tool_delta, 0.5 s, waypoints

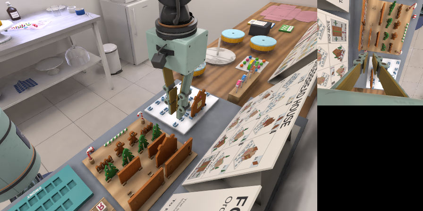R 33 404 426, 1 100 1, -74 0 68, 18. Base. Camera 1494, -4 67 74, 100 6 0

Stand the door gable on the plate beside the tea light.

R568488527500502501500 B500500500
